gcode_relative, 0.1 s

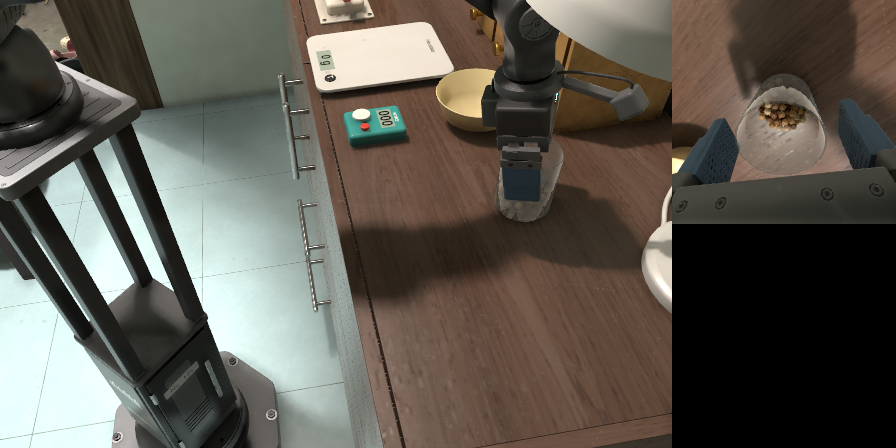R 510 307 72, 17 5 -98, 27 -96 0, 94. Camera 661 -232 533, -44 53 -73, 80 59 -6

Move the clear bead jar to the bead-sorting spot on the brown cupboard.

G91 G1 X0.7 Y0.0 Z-4.3
